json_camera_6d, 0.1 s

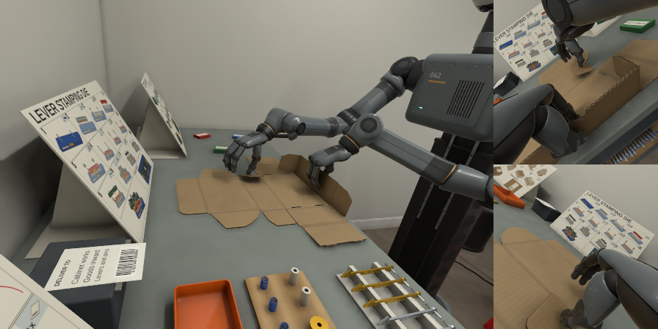R -18 15 821, -32 94 14, -76 -17 -63, 53, tips 16 12 123, 27 81 125, 6 81 125, -16 82 121. L 217 52 809, -15 88 46, 97 5 22, 0, tips 17 -32 122, 23 -47 124, 6 -45 122, -13 -47 121. Base. Camera 369, 11 -92 -38
{"right": {"position": [-0.018, 0.015, 0.821], "rotation": [0.569, 0.305, -0.764, -0.758, -0.166, -0.631], "gripper": 0.053, "thumb": [0.016, 0.012, 0.123], "index": [0.027, 0.081, 0.125], "middle": [0.006, 0.081, 0.125], "ring": [-0.016, 0.082, 0.121]}, "left": {"position": [0.217, 0.052, 0.809], "rotation": [-0.170, -0.480, 0.861, 0.974, 0.048, 0.220], "gripper": 0.000, "thumb": [0.017, -0.032, 0.122], "index": [0.023, -0.047, 0.124], "middle": [0.006, -0.045, 0.122], "ring": [-0.013, -0.047, 0.121]}, "base": [0.000, 0.000, 0.000]}

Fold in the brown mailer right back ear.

{"right": {"position": [-0.020, 0.032, 0.819], "rotation": [0.566, 0.329, -0.756, -0.756, -0.159, -0.635], "gripper": 0.052, "thumb": [0.017, 0.012, 0.123], "index": [0.027, 0.080, 0.125], "middle": [0.006, 0.082, 0.125], "ring": [-0.016, 0.082, 0.121]}, "left": {"position": [0.216, 0.063, 0.812], "rotation": [-0.172, -0.477, 0.862, 0.976, 0.035, 0.214], "gripper": 0.000, "thumb": [0.020, -0.058, 0.111], "index": [0.022, -0.030, 0.115], "middle": [0.006, -0.040, 0.120], "ring": [-0.013, -0.048, 0.120]}, "base": [0.000, 0.000, 0.000]}
